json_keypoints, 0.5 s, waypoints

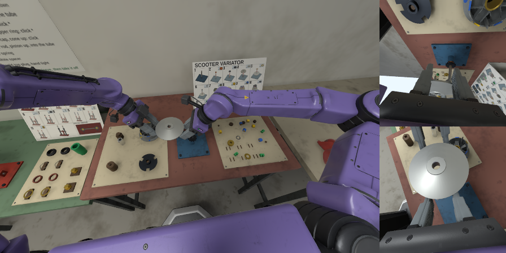R 433 -37 166, 16 55 -82, 96 -27 0, 40. L 468 83 165, -16 -55 -82, 96 -28 0, 41. Base. Head -9 53. Camera 124 -11 604, 60 -9 -80, -15 -99 0
{"right": {"points": [414.0, -103.5, 264.4, 404.0, -29.1, 166.1, 461.9, -45.6, 166.1]}, "left": {"points": [486.6, 148.8, 263.7, 497.0, 74.9, 164.9, 438.7, 91.6, 165.0]}, "base": [0.0, 0.0, 0.000], "head": [-0.150, 0.919]}

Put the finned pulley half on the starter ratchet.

{"right": {"points": [430.3, -182.1, 271.2, 420.2, -108.0, 172.7, 477.9, -124.3, 172.8]}, "left": {"points": [502.9, 70.4, 271.1, 513.3, -3.9, 172.7, 455.2, 12.6, 172.6]}}
